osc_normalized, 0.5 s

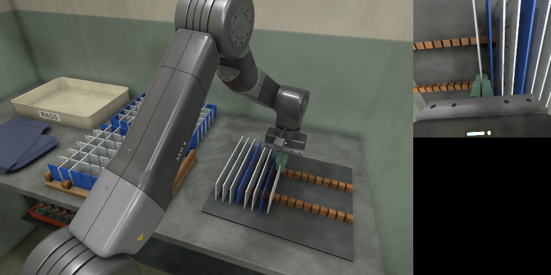R 623 -223 71, 0 0 -100, 4 100 0, 2. Base. Camera -76 -238 630, 78 29 -56, 35 -94 0

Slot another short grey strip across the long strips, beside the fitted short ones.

[-0.031, 0.177, 0.504, 0.000, 0.000, 0.000, 0.99, 0.000, 0.000, 0.000]
